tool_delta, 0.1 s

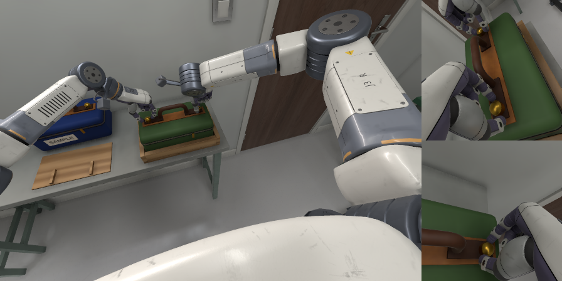R -51 476 516, -1 100 0, 14 0 99, 9, tips 15 30 125, 15 64 126, 6 43 74, -10 40 66, -22 39 59. L -243 476 456, -1 100 0, -90 -1 -44, 14, tips 16 -26 124, 15 -68 125, 7 -44 64, -10 -41 56, -22 -41 51. Base. Camera 633, 0 81 59, 100 0 0

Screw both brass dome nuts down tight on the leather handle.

R500500500500499547491t500505498i501491497m500500497r500500497l501500498 L500499500501501457502t500502500i500500500m500500506r500501504l500502505 B500500500
